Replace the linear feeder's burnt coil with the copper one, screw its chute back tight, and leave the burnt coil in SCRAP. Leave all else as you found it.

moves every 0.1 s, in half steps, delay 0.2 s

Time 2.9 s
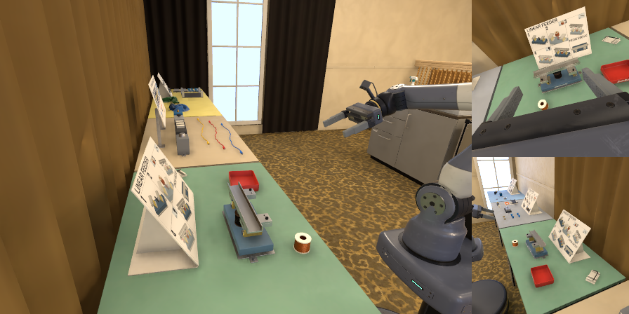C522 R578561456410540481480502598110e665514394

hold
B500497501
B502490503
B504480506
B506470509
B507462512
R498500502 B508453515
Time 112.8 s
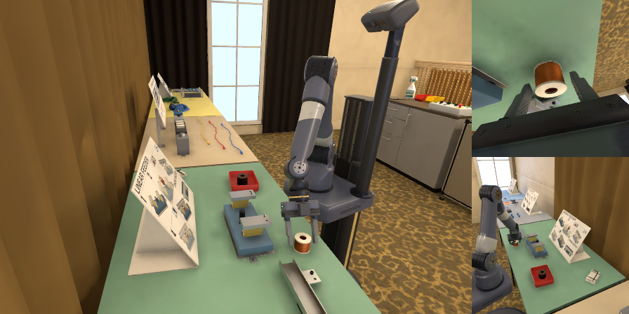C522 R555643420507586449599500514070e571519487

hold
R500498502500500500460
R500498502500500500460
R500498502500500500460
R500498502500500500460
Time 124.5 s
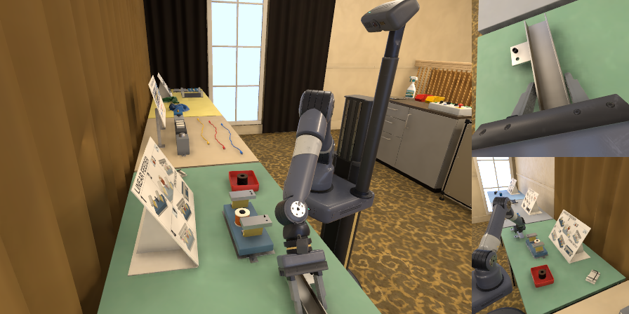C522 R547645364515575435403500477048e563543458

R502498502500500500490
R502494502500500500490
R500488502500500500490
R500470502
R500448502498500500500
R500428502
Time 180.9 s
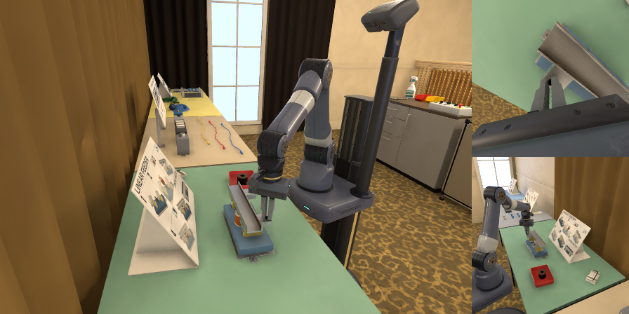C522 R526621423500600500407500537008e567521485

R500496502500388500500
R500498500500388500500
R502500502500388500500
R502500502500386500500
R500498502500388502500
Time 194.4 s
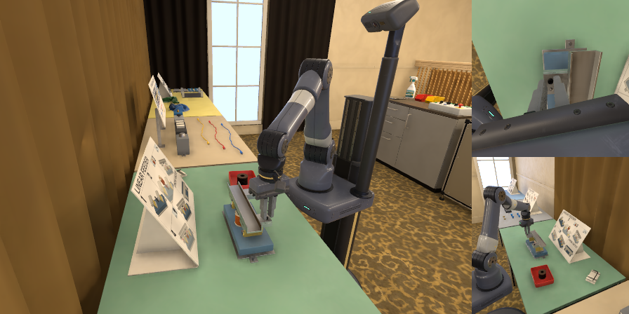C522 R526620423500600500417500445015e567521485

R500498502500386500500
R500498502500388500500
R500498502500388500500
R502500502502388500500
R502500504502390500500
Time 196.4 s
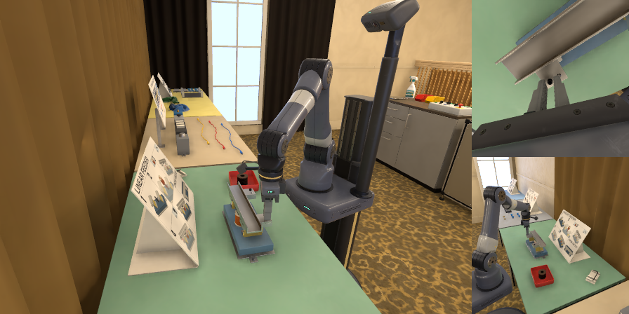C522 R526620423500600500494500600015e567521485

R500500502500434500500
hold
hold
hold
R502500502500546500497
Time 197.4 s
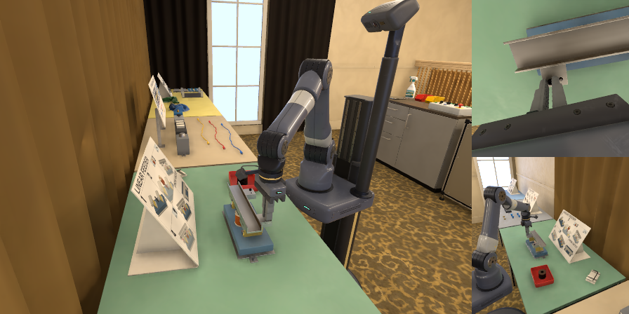C522 R526621423500600500477500597009e566521485

R500498504500614500500
R500498504500610500500
R500498504500612500500
R500498504500610500500
R500498504500610500500
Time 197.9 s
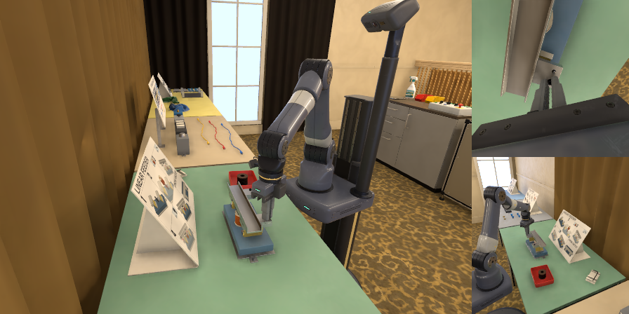C522 R526621423500600500573500568008e566521485

R500498504500612500500
R500498504498614500500
R500498504500612500500
R500498504500612500500
R502498504500612500500
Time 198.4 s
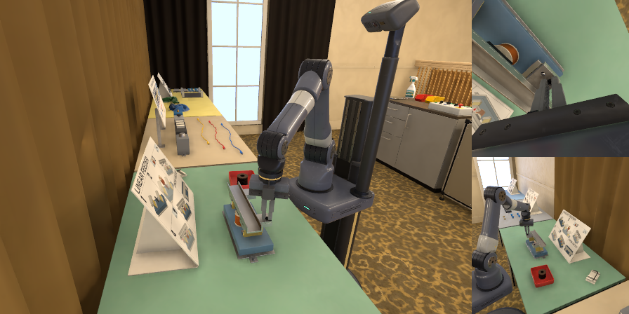C522 R526621423500600500596500472008e566521485

R502498504500610500500
R502498504500610500500
R502498504500614500500
R500498502500610500500
R500498502500610500500
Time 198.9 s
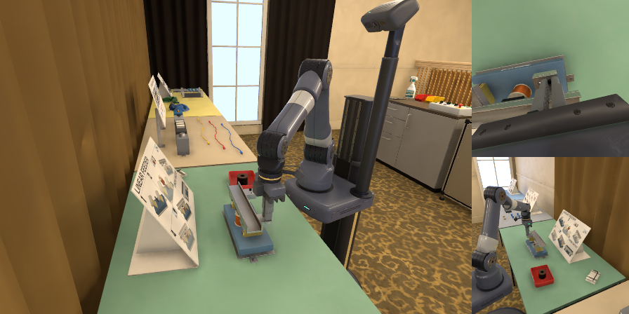C522 R526621423500600500523500403008e566521485

R502498502498612500500
R504498502498614500506
R504498500498610500500
R502498502500610500500
R500498502500612500500
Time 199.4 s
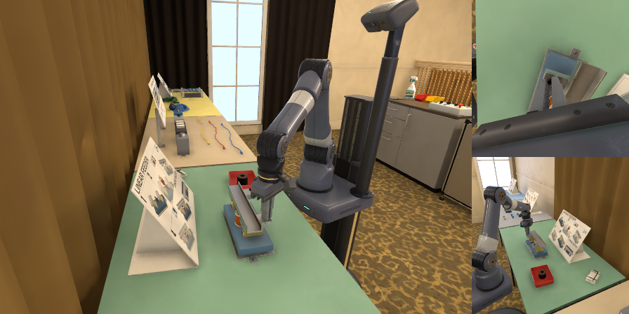C522 R526621423500600500427500432009e566521485

R500498504500612500500
R500498504500606500500
R502498504500568500500
hold
hold
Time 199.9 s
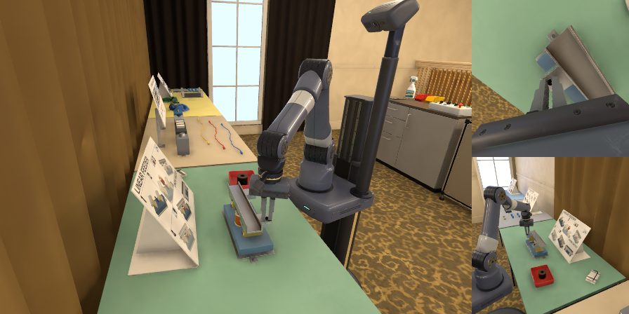C522 R526621423500600500404500527009e566521485

hold
R500498504500500500514
hold
R500498502
hold
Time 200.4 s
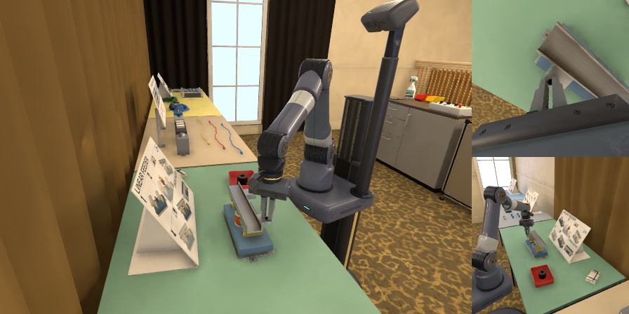C522 R526621423500600500407500537014e567521485

R500488502
R500466504
R487450521498502498500
R467448548496506496500
R449456571494508494500
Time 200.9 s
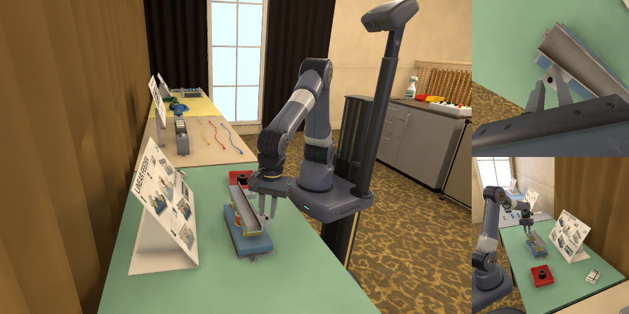C522 R526618423500600500407500537022e567521486

R442474582494510494500
R438484588495512492500
R436486590494512494500
R436490588492510495500
R436492588492510495500
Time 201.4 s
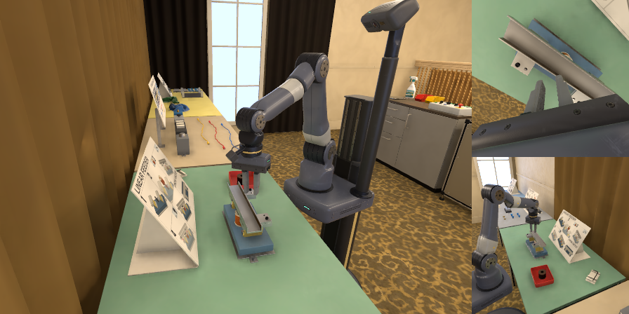C522 R513608441506600495410507544022e565517498

R436498588492510495500
R436506586492510495500
R436514588492512497500
R438520584490510497500
R438524584490510497500
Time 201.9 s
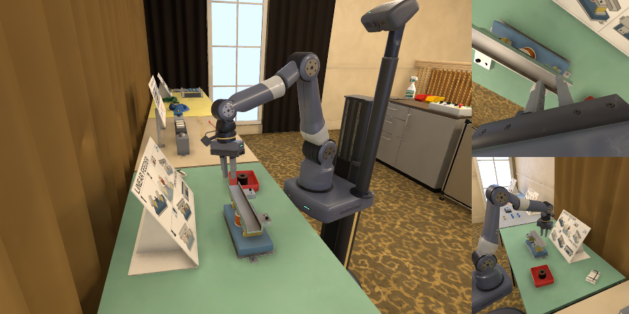C522 R495608464510599486416515551022e559517506

R436524584490510499500
R436522584490510501500
R436524584490510501500
R438524584490512501500
R438524584490512503500
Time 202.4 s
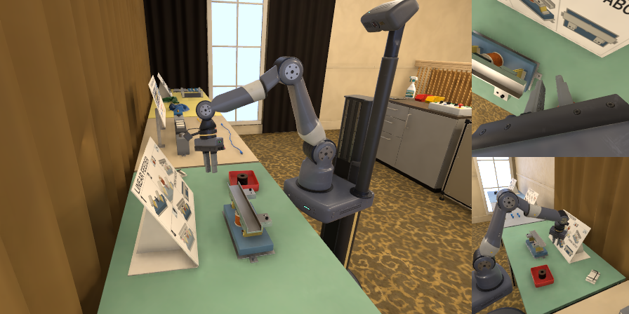C522 R478614486510597476421522558022e547521514

R438522582492510505500
R436524582492510505500
R436524584490510505500
R436524584490510505500
R436522582489512507500
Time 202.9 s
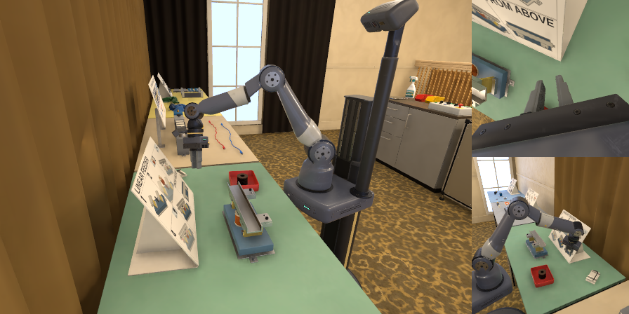C522 R460620509505594466427526563022e534530525

R434524584491512509500
R436522582491510509500
R436524582491510509500
R443522574493510510500
R456516557495508508500
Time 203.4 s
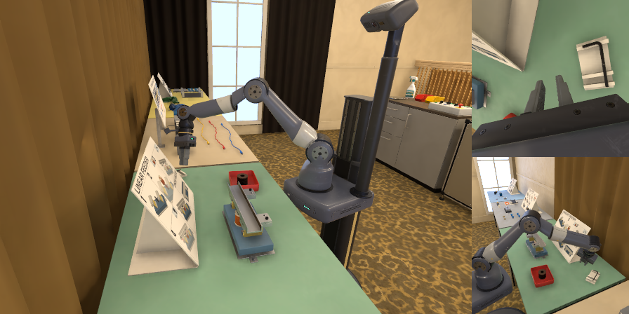C522 R442627531495590457431528567022e521544539

R474508534498506506500
R491502513
hold
R502498500500500500500
hold
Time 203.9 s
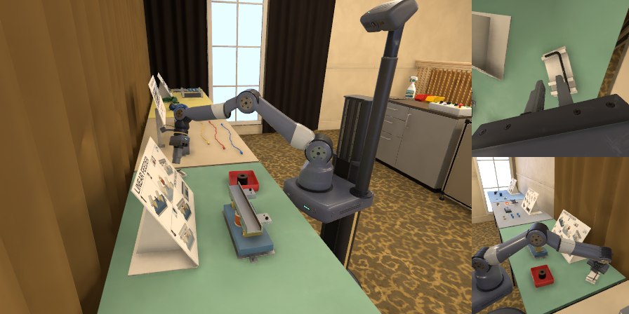C522 R431631544488588454434528570022e516556547

hold
R492504499500500500493
R480510499
R470520500
R464526500
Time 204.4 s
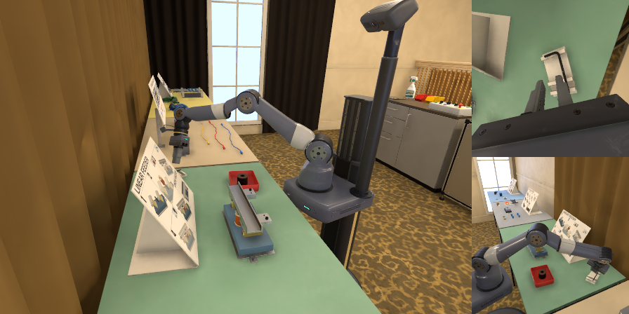C522 R430631544488588454434528570017e515557547

R470528496
R480526493500502502500
R493522489
R497520488
R499518488
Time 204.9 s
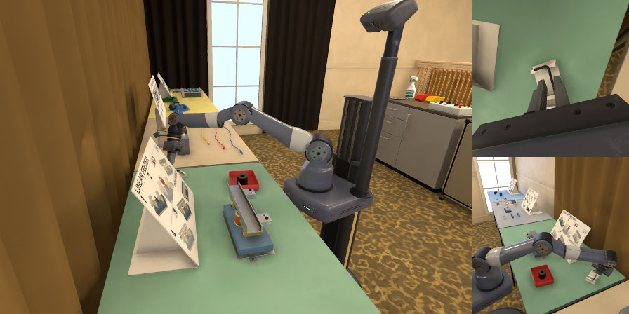C522 R422638544488588454435528570015e509569547

R499516490
R501514492
R500510494
hold
hold
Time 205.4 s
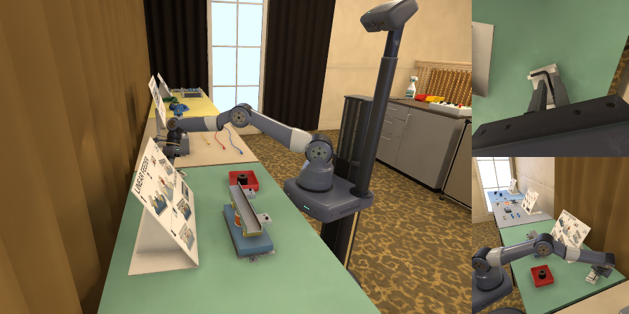C522 R421643541487588454435528571015e508571546

hold
hold
hold
R504498498
hold
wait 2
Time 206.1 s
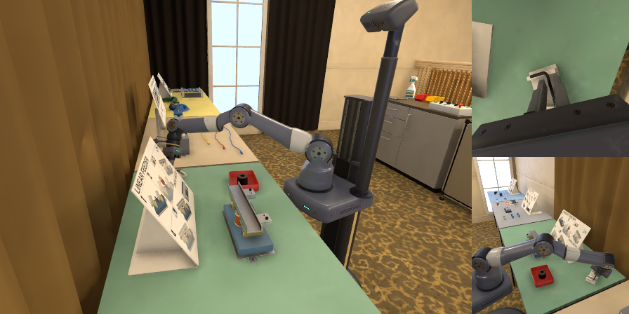C522 R421644540487588454435528571015e508571546

R502498498500500500485
hold
hold
hold
R502490500
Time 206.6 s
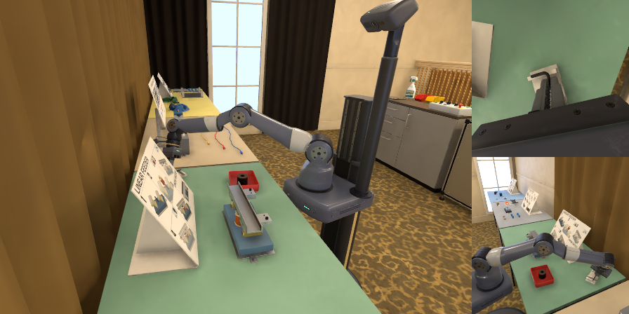C522 R422644540487588454435528571005e508571546

R502476500
R508456501
R518438499
R526434498498492506500
R532450496491478515500
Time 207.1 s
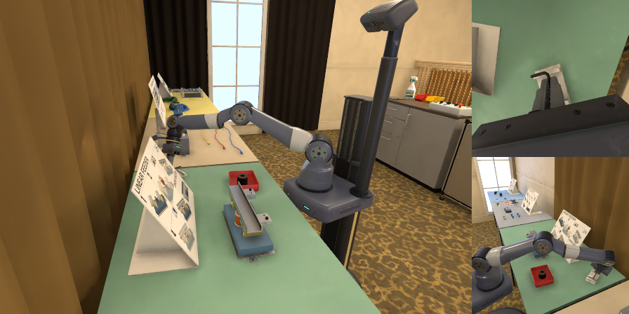C522 R422638540487588454435528571005e509569545

R542462495486466525500
R553468493486462531500
R563468494488462537500
R567468494487464539500
R568466497489466543500
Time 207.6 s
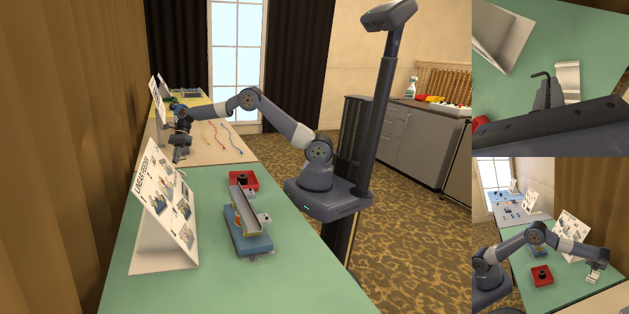C522 R433626539483580442415517550005e518553547

R569466495491470546500
R569466495493474546500
R568466497497476550500
R568466497501480552500
R570466497503484552500
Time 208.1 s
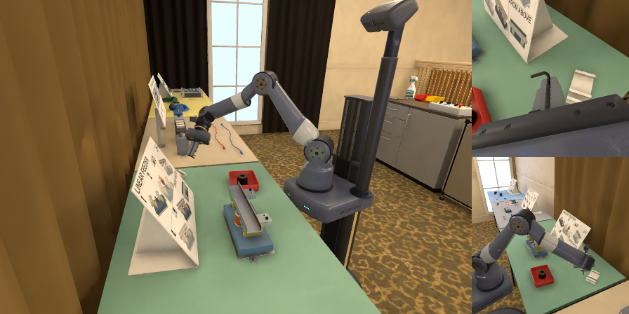C522 R451617538470564430405481524005e532536549

R570464497507486553500
R568466498511490553500
R570466499515494553500
R568466498519496551500
R568466498523498550500
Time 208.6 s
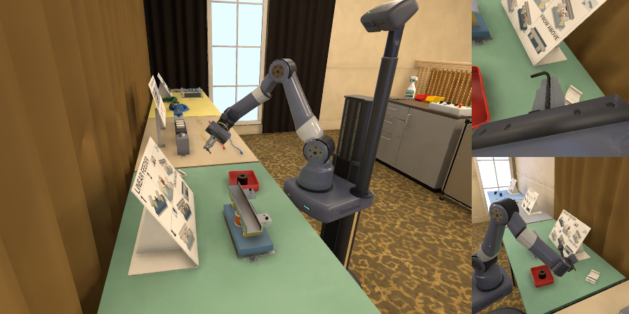C522 R470608538450548428423437511005e550524548

R570466501527502548500
R562470502525504540500
R546478501522504530500
R528486500515502519500
R512494499
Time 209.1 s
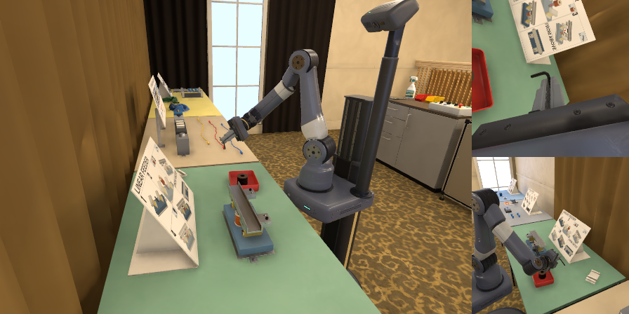C522 R488600538430537439457410495005e569514540

hold
hold
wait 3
R498502500
hold
hold
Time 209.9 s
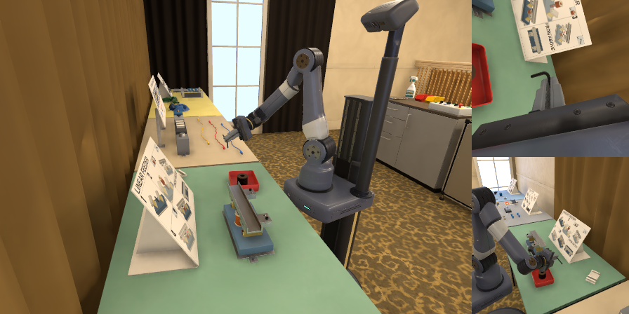C522 R490599538428536441462408491005e573513538

hold
B500503500
B501511500
B502523500
B503535500
B504545499
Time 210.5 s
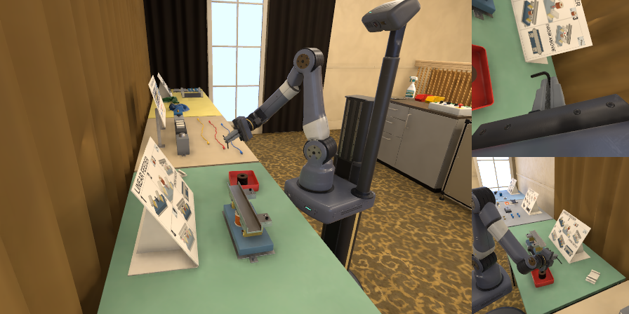C522 R491599536428536440462408491005e573513536

B505554499
B505560499
B505562500
B506566500
B506563499
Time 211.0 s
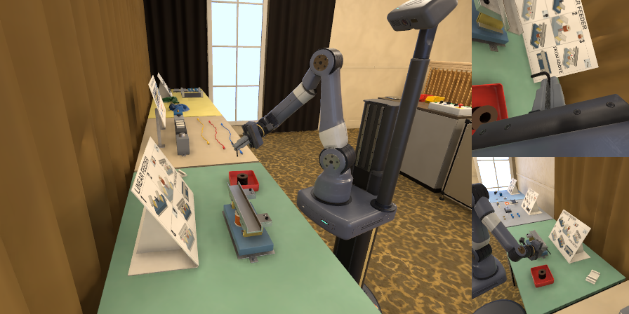C522 R502599511428536441462408491005e583513513

B505560499
B504555499
B504545500
B503536500
B502526500
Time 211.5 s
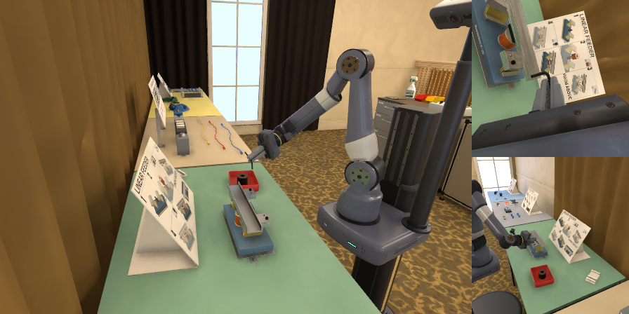C522 R515599481428536441462408491005e597513483

B501513500
hold
hold
hold
hold
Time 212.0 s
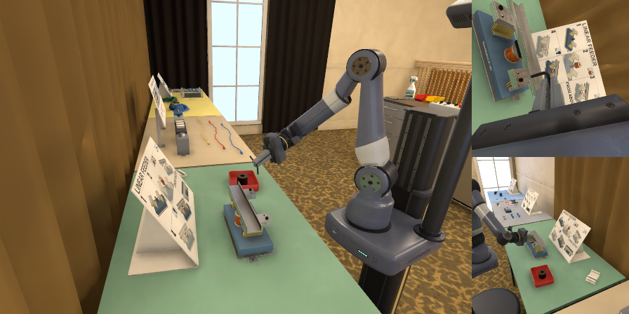C522 R519599473428536441462408491005e601513472

R496506500
R492514500
R488522497
R486526497
R484528497
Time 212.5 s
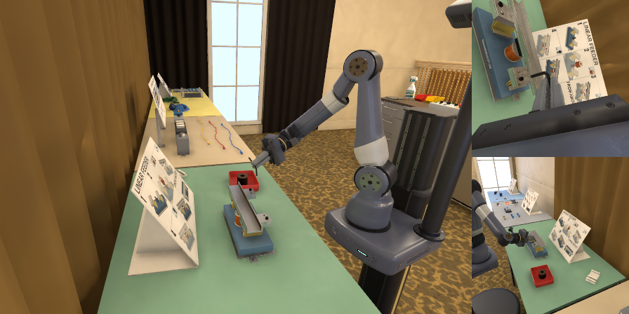C522 R517601473428536441462408491005e600514473

R484528499
R488524499502502500500
R492518500
R496508498
hold
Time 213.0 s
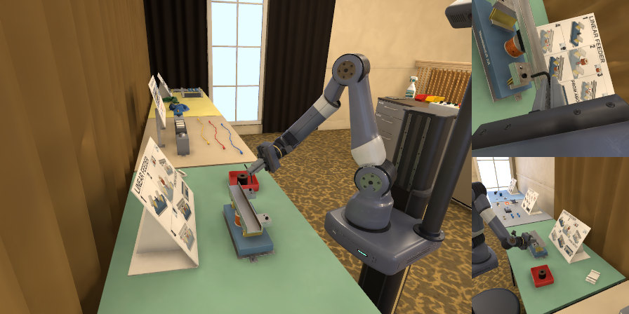C522 R513608472427536442462408491005e593516478

R500500500
hold
R502500500
R504504498498500504500
R506508494498500508500
R506510494497500510500
R504508494497500510500
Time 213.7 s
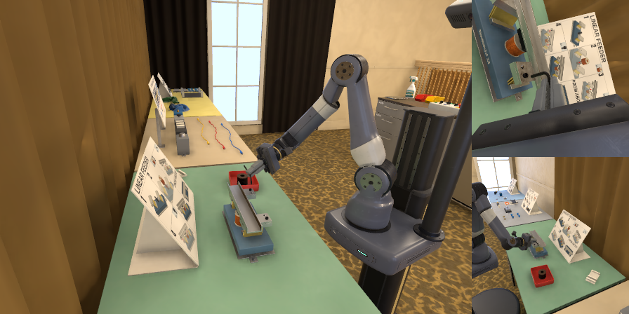C522 R513609472427535441463408491005e591517479

R500508496
R498508498
R496506498
R496506498
R494506498
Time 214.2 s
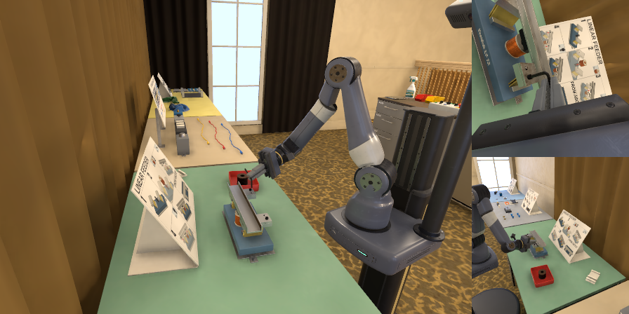C522 R514612471425530441468405493005e588519482

R496506498
R498506500
R502506500502498500500
R500508498502486498500
R498508498502474498500
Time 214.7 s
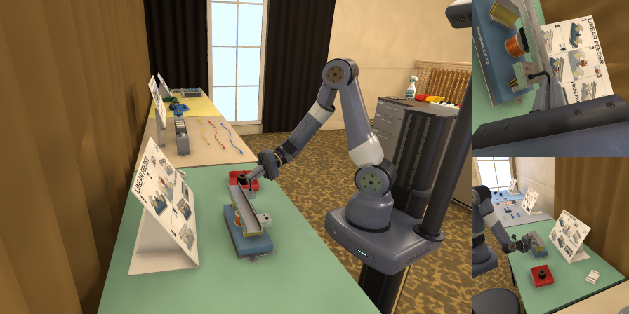C522 R513613471425529441469405493005e586520483

R496508496502468498500
R496508496504468498500
R496508494504468498500
R496508494504468498500
R496506494504468500500
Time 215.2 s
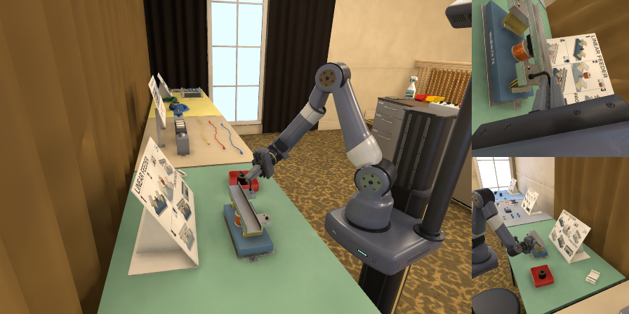C522 R512613470440528425471405487005e581524487

R496504494502468500500
R496504494502468500500
R498506492502468500500
R498506492502468500500
R498506492502468500500
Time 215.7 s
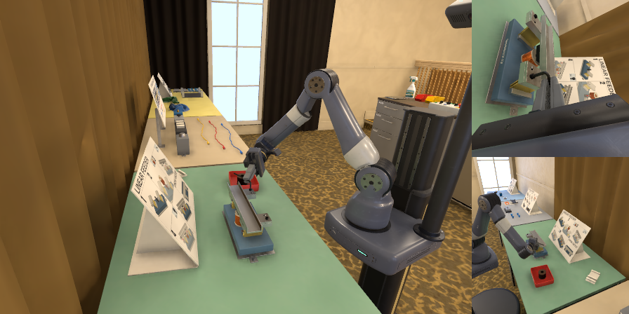C522 R511614469465529411476405478005e574530490

R499506490502468500500
R501506490502468502500
R501506490502468502500
R501506490502466500500
R503506490502466500500
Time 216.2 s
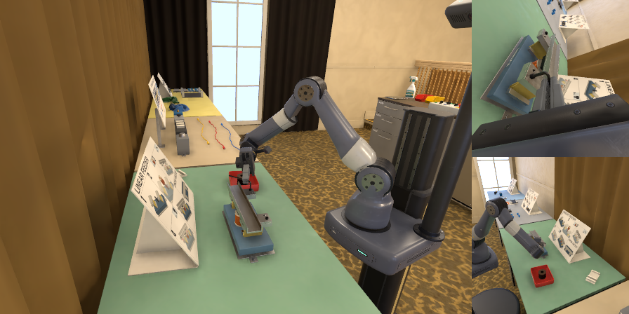C522 R511613468493529405484405472005e565537491

R503506490502470500500
R502506492502482500500
hold
hold
R504506496502500500514
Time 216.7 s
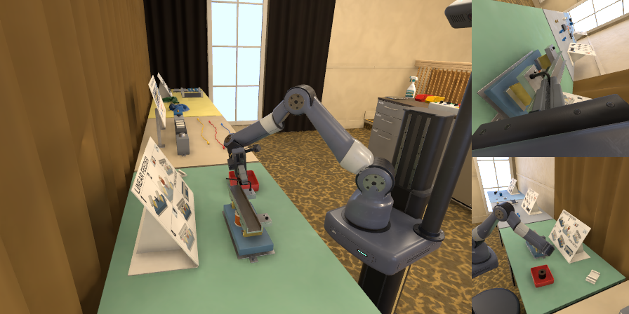C522 R510613466519529406492405469005e557544490

hold
hold
hold
hold
R500496498510504499500
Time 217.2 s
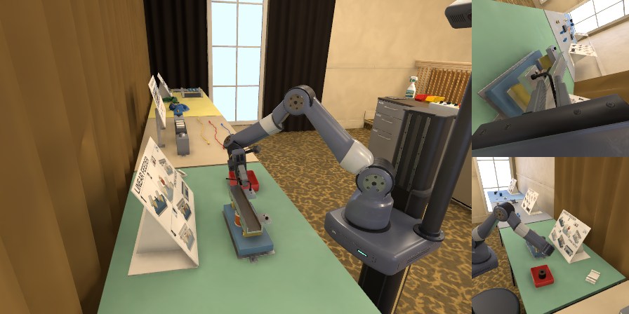C522 R511614466519530406492406468019e557544490

R500496498520508497500
R500498498532512494500
R498502502541514492500
R498502502545514493500
R496502504547514493500
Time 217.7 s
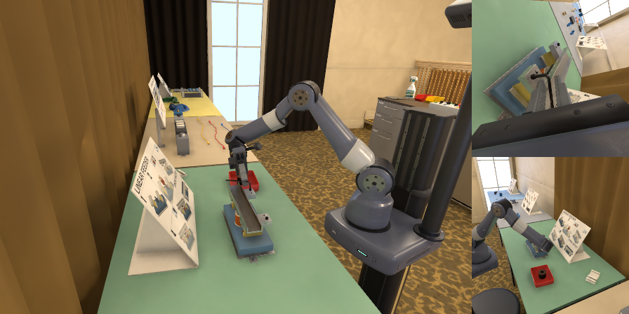C522 R510614466515542411487411456019e561538487

R496502504547514493500
R496504504548512495500
R496504504548510495500
R494502506548508495500
R494502508548506495500
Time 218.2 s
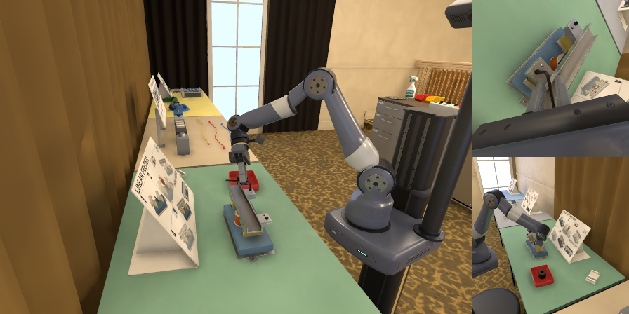C522 R509615467509576435475439425019e570527477

R494502508550504497500
R492504507550502497500
R492502507546502497500
R492502505538500498500
R496502504528500498500
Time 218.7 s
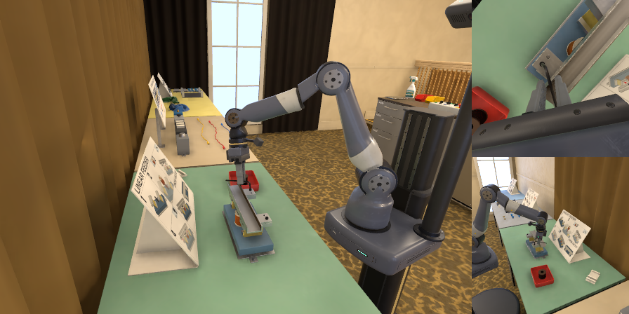C522 R507616468510596475469479407019e575522467

R498500504514500499500
R500500502
hold
R502500500500500500500
R502500500500500500481
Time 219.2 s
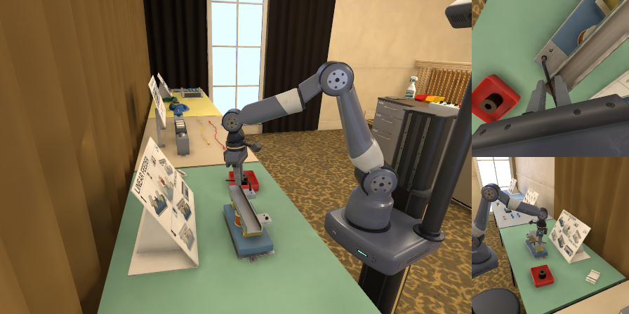C522 R506617470511599496469499405019e575522462

hold
hold
hold
hold
hold
